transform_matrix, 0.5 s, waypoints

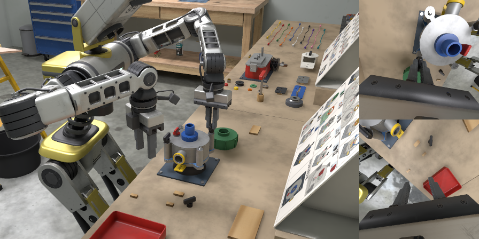R 316 -274 192, 0 0 -100, 81 -58 0, 48. L 436 1 148, 0 0 -100, -99 12 0, 9. Base. Camera 665 -1103 728, -26 85 -45, 96 29 0
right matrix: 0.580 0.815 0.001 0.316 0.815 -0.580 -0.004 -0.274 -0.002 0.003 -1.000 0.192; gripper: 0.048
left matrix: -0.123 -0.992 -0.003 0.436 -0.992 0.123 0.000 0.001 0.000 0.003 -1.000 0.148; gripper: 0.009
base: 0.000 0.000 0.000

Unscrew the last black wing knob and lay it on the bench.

right matrix: 0.581 0.814 0.004 0.316 0.814 -0.581 -0.006 -0.274 -0.002 0.007 -1.000 0.191
left matrix: 0.668 -0.744 -0.001 0.436 -0.744 -0.668 -0.002 0.001 0.001 0.003 -1.000 0.152; gripper: 0.000
